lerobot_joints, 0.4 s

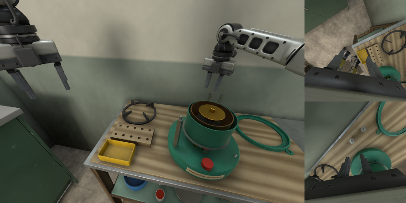R joints 105 46 -96 63 -82 99 -111, 542 -357 207, 0 1 -100, -79 -62 0, 30. L joints 122 43 -101 89 -67 102 -105, 456 223 294, 0 0 -100, 49 -87 0, 68. Torso joints 383. Base. Camera 127 -15 453, 81 -14 -58, -17 -99 0
{"right_j1.pos": 104.7, "right_j2.pos": 45.8, "right_j3.pos": -96.3, "right_j4.pos": 62.6, "right_j5.pos": -82.4, "right_j6.pos": 98.5, "right_j7.pos": -111.3, "right_grip.pos": 27, "left_j1.pos": 122.1, "left_j2.pos": 43.1, "left_j3.pos": -100.9, "left_j4.pos": 88.7, "left_j5.pos": -66.9, "left_j6.pos": 101.8, "left_j7.pos": -104.8, "left_grip.pos": 62, "t1.pos": 382.8, "forward.pos": 0.0, "left.pos": 0.0, "turn_left.pos": 0.0}

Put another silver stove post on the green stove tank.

{"right_j1.pos": 101.7, "right_j2.pos": 40.6, "right_j3.pos": -96.7, "right_j4.pos": 46.8, "right_j5.pos": -84.5, "right_j6.pos": 96.6, "right_j7.pos": -132.7, "right_grip.pos": 27, "left_j1.pos": 122.2, "left_j2.pos": 43.1, "left_j3.pos": -100.9, "left_j4.pos": 88.7, "left_j5.pos": -66.9, "left_j6.pos": 101.8, "left_j7.pos": -104.8, "left_grip.pos": 62, "t1.pos": 382.8, "forward.pos": 0.0, "left.pos": 0.0, "turn_left.pos": 0.0}
